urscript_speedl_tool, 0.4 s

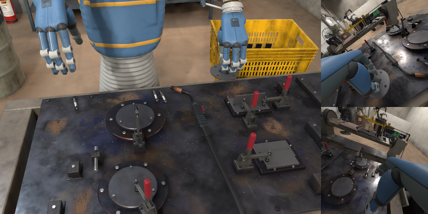R -315 521 939, 19 98 5, 2 5 -100, 154, tips 26 -17 196, 37 167 199, 7 168 200, -22 168 194. L 286 686 1124, 0 100 0, -8 0 100, 32, tips 27 -47 197, 37 -105 200, 7 -105 200, -22 -100 194. Camera 849, 0 64 77, 100 0 0

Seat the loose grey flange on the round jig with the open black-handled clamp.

speedl(in_tool([0.000, 0.073, 0.025, 0.02, 0.23, 0.18]), a=5) # right
rq_move(0) # right
set_thumb([0.000, 0.000, 0.000]) # right
set_index([0.000, 0.000, 0.000]) # right
set_middle([0.000, 0.000, 0.000]) # right
set_ring([0.000, 0.000, 0.000]) # right
speedl(in_tool([0.214, -0.096, 0.001, -0.02, 0.01, 0.10]), a=5) # left
rq_move(228) # left
set_thumb([0.000, 0.000, 0.000]) # left
set_index([0.000, 0.000, 0.000]) # left
set_middle([0.000, 0.000, 0.000]) # left
set_ring([0.000, 0.000, 0.000]) # left
